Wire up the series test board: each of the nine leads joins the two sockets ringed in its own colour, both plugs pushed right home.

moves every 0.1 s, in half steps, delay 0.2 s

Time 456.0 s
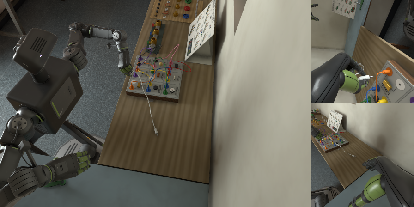C554 R426716343483587547594500534096t515488623i521606624m504606625r487607622l472604602e362731301 L470774504556580480532500595001t515464624i516443626m507455563r490457556l478458551e384746558

L502546522496502486500t502490497i501508497
L501536516498502489500t502492498i501507498
L501526509497502492500l501500501
L500514504m500500501
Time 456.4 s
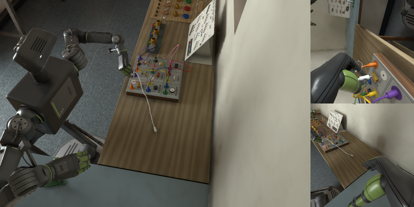C554 R426716343483587547594500534096t515488623i521606624m504606625r487607622l472604602e362731301 L471784510565572477534500594001t515464624i516442626m507455563r490457556l478458551e378751555

hold
hold
L502498499
hold
L503500498
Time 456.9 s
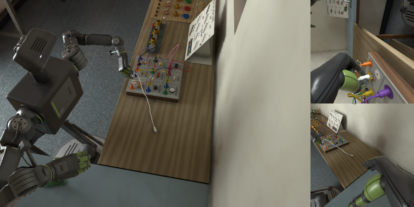C554 R426716343483587547594500534096t515488623i521606624m504606625r487607622l472604602e362731301 L471788511568569475534500594001t516464624i516441626m507455563r490457556l478458551e376754554

hold
hold
L502498499
hold
